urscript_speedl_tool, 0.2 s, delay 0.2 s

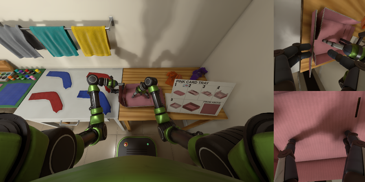R 35 753 418, 1 100 1, 100 -1 1, 126, tips 0 -76 146, 12 74 146, -12 74 147. L -136 658 429, 50 86 7, 86 -50 11, 39, tips 0 29 129, 12 -28 131, -12 -27 131. Base. Head 0 57. Camera 770, 0 84 54, 100 0 0

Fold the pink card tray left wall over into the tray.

speedl(in_tool([0.006, 0.019, -0.007, 0.00, 0.00, 0.63]), a=5) # right
rq_move(0) # right
set_thumb([0.000, 0.006, -0.003]) # right
set_index([0.000, 0.008, -0.006]) # right
set_middle([0.000, 0.000, 0.000]) # right
speedl(in_tool([0.009, -0.124, -0.051, -0.29, -0.02, 0.04]), a=5) # left
rq_move(177) # left
set_thumb([0.000, 0.000, 0.000]) # left
set_index([0.000, 0.000, 0.000]) # left
set_middle([0.000, 0.000, 0.000]) # left
set_base([0.000, 0.000, 0.00])
set_head([0.00, 0.00])
